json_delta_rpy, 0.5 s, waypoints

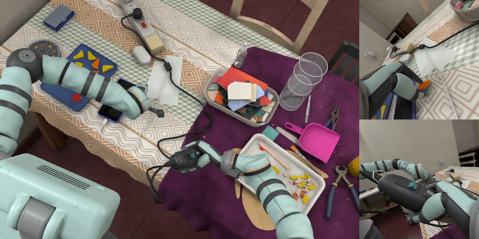R 447 -26 161, -79 48 -37, 49 87 8, 13, tips 11 14 106, 21 47 104, 5 33 91. L 569 215 24, 1 0 -100, -81 -59 0, 6, tips 13 -27 105, 13 -54 106, 5 -37 57. Base. Camera 126 -202 1155, 38 23 -90, 63 -77 7

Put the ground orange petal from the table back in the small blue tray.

{"right": {"position": {"x": -0.1, "y": -0.1, "z": 1.0}, "rotation": {"roll": -0.2, "pitch": -0.2, "yaw": 0.0}, "grip": 0.00, "thumb": {"thumb_x": 3.5, "thumb_y": 14.5, "thumb_z": -0.8}, "index": {"index_x": -4.3, "index_y": -14.2, "index_z": -5.7}, "middle": {"middle_x": 0.5, "middle_y": -3.3, "middle_z": -3.7}}, "left": {"position": {"x": -0.4, "y": 0.5, "z": 17.7}, "grip": 0.00, "thumb": {"thumb_x": 1.0, "thumb_y": -5.2, "thumb_z": -1.8}, "index": {"index_x": 0.3, "index_y": 5.6, "index_z": -1.3}, "middle": {"middle_x": -0.1, "middle_y": 0.0, "middle_z": 0.5}}, "base": {"forward": 0.0, "left": -0.1, "turn_left": 0.0}}
